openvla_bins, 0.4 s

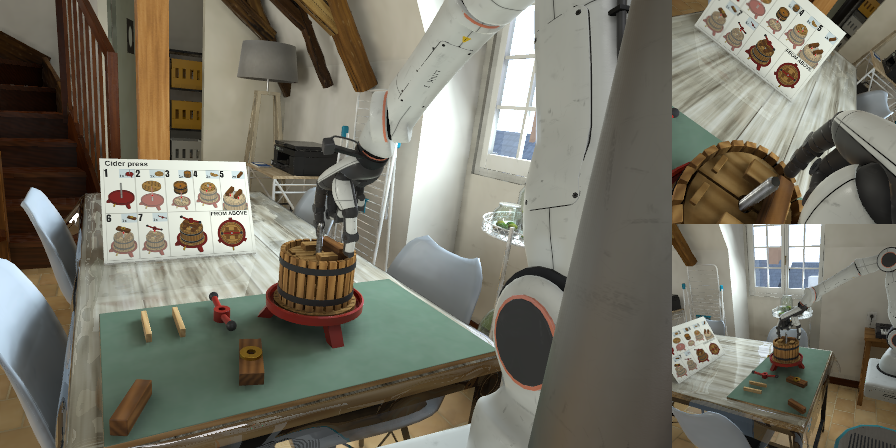R -5 29 938, -8 96 26, -47 -27 84, 71, tips 21 2 177, 22 127 178, 9 62 104, -14 57 89, -30 55 81. Base. Camera 463, 9 -96 -25

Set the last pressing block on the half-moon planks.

104 117 93 133 142 122 129 128 129 128 128 128 128 128 128 128 128 128 130 128 128 129 128 128 128
